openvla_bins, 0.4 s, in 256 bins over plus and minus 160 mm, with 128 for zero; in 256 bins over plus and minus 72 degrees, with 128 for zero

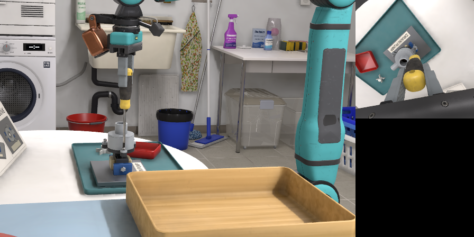R -129 -93 1461, -5 97 22, -25 20 -95, 31. Camera 1217, 5 -97 -22

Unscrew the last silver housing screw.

128 128 128 132 47 110 53
